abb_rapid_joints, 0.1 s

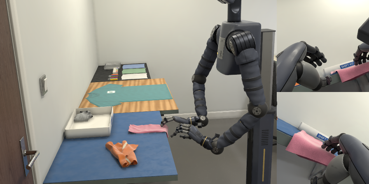R joints 23 20 -102 73 -67 -86 136, 424 -70 -21, 77 8 -63, 63 -10 77, 75, tips 15 2 124, 21 91 125, 4 92 125, -13 92 121, -27 92 108. L joints -16 8 -23 61 -3 68 14, 360 66 17, 80 -54 -25, -31 -2 -95, 32, tips 15 -23 124, 21 -70 125, 4 -70 125, -12 -71 121, -28 -73 109. Torso joints 823. Base. Camera 556 1844 748, 2 -97 -26, -100 0 -6
T_ROB_R: MoveAbsJ [22.6,19.9,-102.3,72.8,-66.7,-86.1,136.2], vmax, fine, tool0;
T_ROB_R: g_MoveTo 74.8;
T_ROB_R: Set_thumb [14.8,2.1,124.1];
T_ROB_R: Set_index [21.0,91.5,125.4];
T_ROB_R: Set_middle [4.1,92.3,125.2];
T_ROB_R: Set_ring [-12.6,91.9,121.3];
T_ROB_R: Set_little [-27.1,91.6,108.3];
T_ROB_L: MoveAbsJ [-16.1,7.7,-23.0,61.3,-2.5,68.4,13.6], vmax, fine, tool0;
T_ROB_L: g_MoveTo 32.1;
T_ROB_L: Set_thumb [14.9,-23.3,124.4];
T_ROB_L: Set_index [21.2,-70.4,125.1];
T_ROB_L: Set_middle [4.0,-70.4,125.2];
T_ROB_L: Set_ring [-12.4,-70.7,121.4];
T_ROB_L: Set_little [-27.6,-73.1,109.0];
Set_torso [822.7];
Set_base [0.0,0.0,0.0];

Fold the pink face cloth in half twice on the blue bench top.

T_ROB_R: MoveAbsJ [21.3,18.8,-101.8,72.1,-66.5,-87.5,136.2], vmax, fine, tool0;
T_ROB_R: g_MoveTo 71.9;
T_ROB_R: Set_thumb [14.9,2.3,124.0];
T_ROB_R: Set_index [21.0,91.5,125.3];
T_ROB_R: Set_middle [4.5,86.6,125.2];
T_ROB_R: Set_ring [-13.2,89.7,121.6];
T_ROB_R: Set_little [-27.2,93.3,107.4];
T_ROB_L: MoveAbsJ [-16.1,7.7,-23.0,61.3,-2.5,68.3,13.6], vmax, fine, tool0;
T_ROB_L: g_MoveTo 32.2;
T_ROB_L: Set_thumb [15.0,-23.0,124.5];
T_ROB_L: Set_little [-27.7,-73.5,109.2];
